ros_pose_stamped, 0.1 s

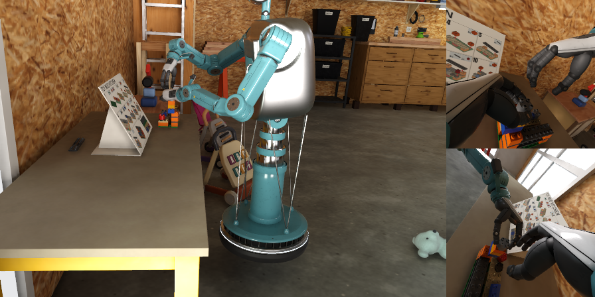R 507 -153 918, 1 0 -100, 45 89 0, 46, tips 15 17 124, 21 77 125, 4 78 125. L 494 -106 867, -5 -91 -42, -100 6 -1, 26, tips 16 -27 124, 22 -68 125, 5 -69 124. Base. Camera 442 1774 1223, -11 -95 -31, -99 10 5
right_pose: {position: {x: 0.5074, y: -0.1528, z: 0.9183}, orientation: {x: 0.231, y: 0.973, z: -0.001, w: 0.005}}
right_gripper: {position: 0.0457}
right_thumb: {thumb_x: 0.0148, thumb_y: 0.0165, thumb_z: 0.1240}
right_index: {index_x: 0.0213, index_y: 0.0768, index_z: 0.1250}
right_middle: {middle_x: 0.0039, middle_y: 0.0776, middle_z: 0.1246}
left_pose: {position: {x: 0.4936, y: -0.1057, z: 0.8668}, orientation: {x: 0.575, y: -0.615, z: 0.371, w: 0.392}}
left_gripper: {position: 0.0260}
left_thumb: {thumb_x: 0.0162, thumb_y: -0.0272, thumb_z: 0.1237}
left_index: {index_x: 0.0220, index_y: -0.0675, index_z: 0.1251}
left_middle: {middle_x: 0.0045, middle_y: -0.0689, middle_z: 0.1245}
base: {forward: 0.0000, left: 0.0000, turn_left: 0.000}

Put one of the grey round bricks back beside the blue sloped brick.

right_pose: {position: {x: 0.4966, y: -0.1212, z: 0.9283}, orientation: {x: 0.092, y: 0.996, z: -0.001, w: 0.001}}
right_thumb: {thumb_x: 0.0149, thumb_y: 0.0162, thumb_z: 0.1240}
right_index: {index_x: 0.0212, index_y: 0.0761, index_z: 0.1250}
right_middle: {middle_x: 0.0039, middle_y: 0.0777, middle_z: 0.1245}
left_pose: {position: {x: 0.4932, y: -0.1055, z: 0.8643}, orientation: {x: 0.576, y: -0.615, z: 0.369, w: 0.392}}
left_gripper: {position: 0.0111}
left_thumb: {thumb_x: 0.0165, thumb_y: -0.0472, thumb_z: 0.1177}
left_index: {index_x: 0.0202, index_y: -0.0531, index_z: 0.1209}
left_middle: {middle_x: 0.0046, middle_y: -0.0619, middle_z: 0.1222}
base: {forward: 0.0002, left: 0.0001, turn_left: 0.000}
